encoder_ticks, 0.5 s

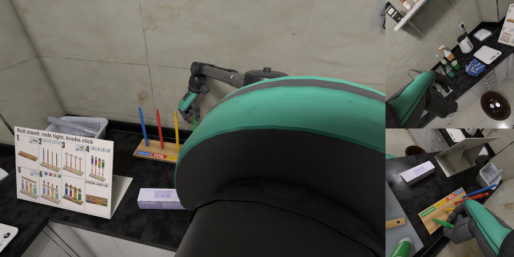R joints 31 77 -35 48 100 -76 -76, 339 -677 1023, -28 -22 -94, 73 58 -35, 4, tips 14 33 124, 16 59 125, 7 44 71, -10 40 63, -21 40 57. L joints 39 87 -20 134 72 -83 53, 387 301 1252, -1 0 -100, -99 -14 1, 30, tips 15 -24 125, 24 -69 126, 6 -69 126, -10 -41 66, -21 -39 59. Torso joints 434. Base. Head -63 38. Camera 41 -76 1506, 35 -70 -62, -89 -45 0
2402,2924,1649,2597,3188,1188,1184,4,14,33,124,16,59,125,7,44,71,-10,40,63,-21,40,57,2495,3044,1816,3578,2871,1103,2653,30,15,-24,125,24,-69,126,6,-69,126,-10,-41,66,-21,-39,59,434,0,0,2048,1330,2483

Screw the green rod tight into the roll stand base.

2238,3069,1613,2785,3178,1439,2040,0,16,43,121,17,48,122,7,44,65,-10,41,57,-21,41,53,2495,3047,1817,3579,2873,1106,2654,30,15,-24,125,24,-69,126,6,-69,126,-10,-41,67,-22,-39,59,434,0,0,2048,1331,2483
